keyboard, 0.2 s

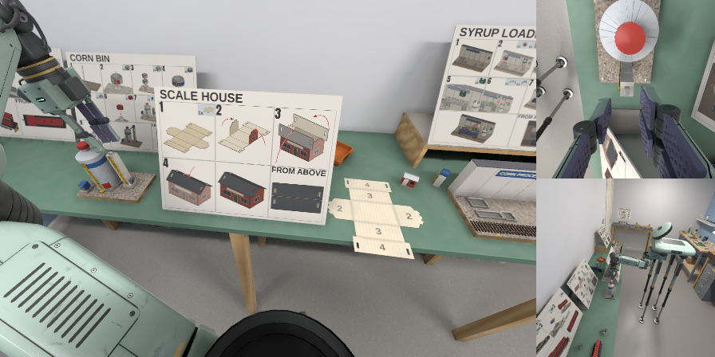R -391 299 431, 19 98 0, 9 -1 100, 29. Base. Head 7 45. Camera 467, 0 70 71, 100 0 0

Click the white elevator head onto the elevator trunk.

> d35 r5 s19 q3 j1 x3
